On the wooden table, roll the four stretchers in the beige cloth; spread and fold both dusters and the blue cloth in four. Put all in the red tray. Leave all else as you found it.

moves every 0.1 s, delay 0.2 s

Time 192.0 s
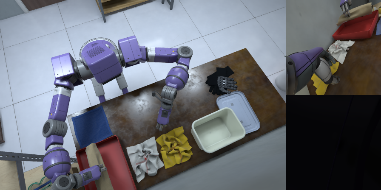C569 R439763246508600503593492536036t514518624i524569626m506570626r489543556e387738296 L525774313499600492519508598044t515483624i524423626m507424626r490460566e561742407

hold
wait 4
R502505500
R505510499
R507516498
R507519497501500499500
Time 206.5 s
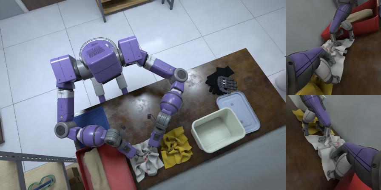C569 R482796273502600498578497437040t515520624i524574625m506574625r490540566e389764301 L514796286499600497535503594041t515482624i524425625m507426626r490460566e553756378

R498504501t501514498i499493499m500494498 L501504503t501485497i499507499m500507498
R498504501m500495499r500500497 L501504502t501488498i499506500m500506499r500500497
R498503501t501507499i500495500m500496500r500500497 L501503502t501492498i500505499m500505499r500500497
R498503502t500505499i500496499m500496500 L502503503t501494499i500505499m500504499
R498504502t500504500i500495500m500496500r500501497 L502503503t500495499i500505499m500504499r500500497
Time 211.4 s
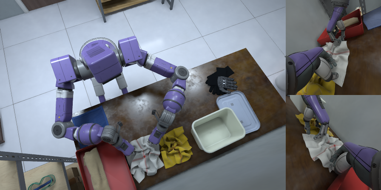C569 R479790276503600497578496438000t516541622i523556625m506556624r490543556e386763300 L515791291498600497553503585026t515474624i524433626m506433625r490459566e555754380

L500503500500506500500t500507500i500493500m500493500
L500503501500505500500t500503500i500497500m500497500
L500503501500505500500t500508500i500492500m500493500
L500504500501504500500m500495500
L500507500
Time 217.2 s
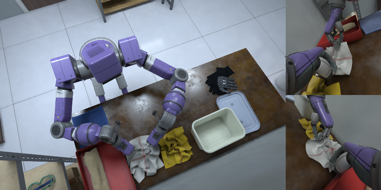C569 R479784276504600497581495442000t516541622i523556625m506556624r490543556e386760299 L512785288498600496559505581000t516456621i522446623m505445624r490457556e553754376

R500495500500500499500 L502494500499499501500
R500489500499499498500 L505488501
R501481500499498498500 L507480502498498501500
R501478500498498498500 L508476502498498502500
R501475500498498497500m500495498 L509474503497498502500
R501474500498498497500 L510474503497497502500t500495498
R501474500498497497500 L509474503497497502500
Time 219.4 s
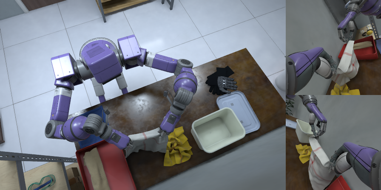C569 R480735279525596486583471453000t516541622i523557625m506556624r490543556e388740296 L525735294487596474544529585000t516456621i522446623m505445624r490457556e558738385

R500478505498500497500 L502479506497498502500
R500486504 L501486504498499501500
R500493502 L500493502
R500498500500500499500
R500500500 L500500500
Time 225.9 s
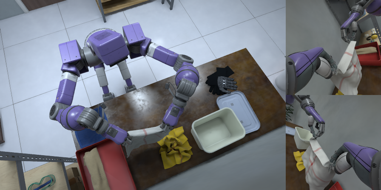C569 R480724281530594484582465454000t516541622i523557625m506556624r490543556e393736320 L525724297485594469541534585000t516456621i522446623m505445624r490457556e557732388

R495500483 L495500483e492493489 B486510500
R495500483 L494500483 B486510500
R495500484 L494500484 B486510500
R495499484 L495500485 B486510500
R495499485 L496500485 B487510500
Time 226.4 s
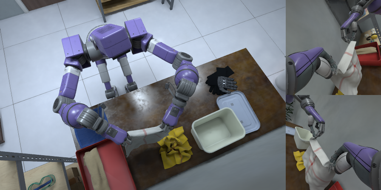C569 R480724281530594484582466454000t516541622i523557625m506556624r490543556e396735329 L525724297485594469541534584000t516456621i522446623m505445624r490457556e554730390

R495500485 L495500484 B487510500
R495500485 L495500485 B487509500
R496500486 L496500486 B488508500
R495500487 L496499487 B489508500
R496501486 L496500487 B489508500
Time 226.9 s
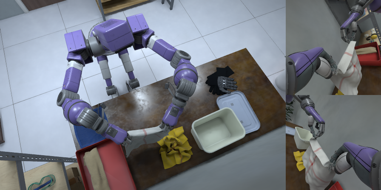C569 R480724282530594484582466454000t516541622i523557625m506556624r490543556e401733337 L525724297485594469541534585000t516456621i522446623m505445624r490457556e551728392

R497500488 L497500488 B489508500
R497499490 L497500490 B490507500
R496500490 L496500490 B491506500
R497501490 L497500490 B492506500
R497500492 L497500491 B493505500
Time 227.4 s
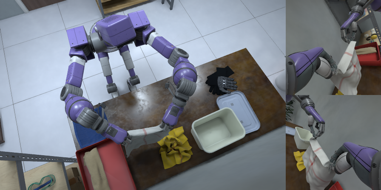C569 R480724282530594483582465454000t516541622i523557625m506556624r490543556e405731343 L525724298485594469541534584000t516456621i522446623m505445624r490457556e548726394

R498500493 L498500493 B494505500
R498499494 L498500494 B495504500
R498500495 L498500495 B496503500
R499500496 L499501496 B497502500
R499500497 L499500497 B498502500
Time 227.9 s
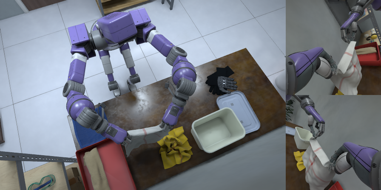C569 R480724282530594483582465454000t516541622i523557625m506556624r490543556e408729347 L525724298485594469541534584000t516456621i522446623m505445624r490457556e546724395

R499500498
B499500500
hold
hold
L500500500
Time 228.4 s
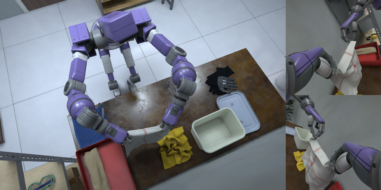C569 R480724282530594483582465454000t516541622i523557625m506556624r490543556e408729348 L525724298485594469541534584000t516456621i522446623m505445624r490457556e545724395

hold
hold
hold
hold
hold
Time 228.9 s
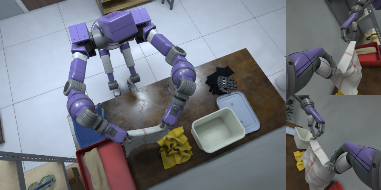C569 R480724282530594483582465454000t516541622i523557625m506556624r490543556e408729348 L525724297485594469541534584000t516456621i522446623m505445624r490457556e545724395

hold
hold
hold
R503504501500501500500 L505504502500502500500
R505508503500502500500 L509508504500505500500
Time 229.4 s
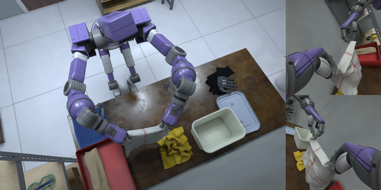C569 R480724282530594483582465454000t516541622i523557625m506556624r490543556e408729348 L525724298485594469541534584000t516456621i522446623m505445624r490457556e545724395

R506513505500504500500 L511513506500507500500
R505515506500505500500 L510516507500508500500
R502519507 L505519508500506500500
R500520508 L500520508500503500500
R497520509500500500500 L497520510
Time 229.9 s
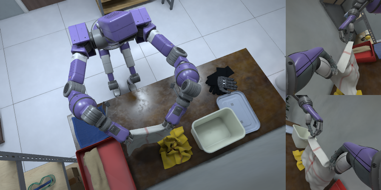C569 R482731285529594482579466449000t516541622i523557625m506556624r490543556e405736347 L529731301482594471550535579000t516456621i522446623m505445624r490457556e548729397

R496520511 L496521511501501500500
R495521512500500501500 L496521512
R496522514501500501500 L496521513501500500500
R495521515501500501500 L495521515501500499500
R494521516501500501500 L494521517
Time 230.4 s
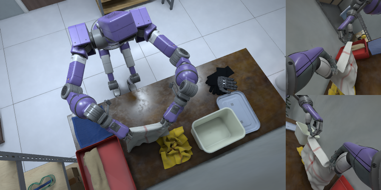C569 R480742290528594481579466449000t516541622i523557625m506556624r490543556e398745348 L527742306482594472551534579000t516456621i522446623m505445624r490457556e555739403

R494521518501500502500 L493521519502500499500e514512518
R494521519 L493521519
R493520520501500501500e482511506 L493521519
R493520520502500501500e482510507 L493521520502500500500
R493521521 L493521521502500499500
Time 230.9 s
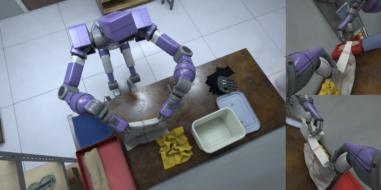C569 R476754301526595483580469448000t516541622i523557625m506556624r490543556e389753351 L523754317483595473551531580000t516456621i522446623m505445624r490457556e562746412

R493521521501499501500 L493520521
R493521522501499502500 L493521522501501499500
R493520521501500502500 L493519522502501500500
R493519521 L493519521502500500500
R493520521502500501500 L492520521502500499500
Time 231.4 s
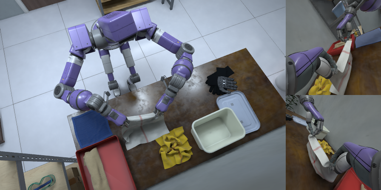C569 R473763311524596484581471448000t516541622i523557625m506556624r490543556e380759355 L520763327484596476552529580000t516456621i522446623m505445624r490457556e566752421

R493520521502500502500 L492520520502500499500
R493521521 L493520521502500499500
R493520521501500502500 L493521522502500499500
R492520522502500502500 L492521522502501499500
R493519522502499502500 L492519521502501499500
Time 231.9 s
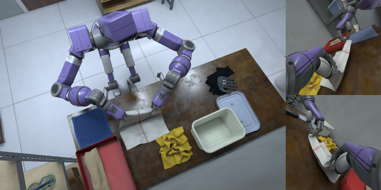C569 R469774322521597486581474447000t516541622i523557625m506556624r490543556e373764361 L516774338486597478552526581000t516456621i522446623m505445624r490457556e570756430

R493518521502499502500 L492518521503500499500e505500515
R493516521501500503500 L492516521503500498500
R493513521501500503500 L493512521
R493509522502500502500 L493509522502500499500
R492507523502500502500e489497506 L492507523502500499500
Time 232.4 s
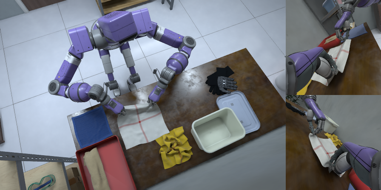C569 R465783333517598488582479447000t516541622i523557625m506556624r490543556e367766365 L512783350489598482553521582000t516456621i522446623m505445624r490457556e572756438

R492505524501500502500 L492505523502500499500
R492505523501500502500 L492505523502500499500
R494505520502500502500 L493504520502500499500
R495505514502500502500 L494505514503500499500
R497506508502500503500 L497507508503500498500
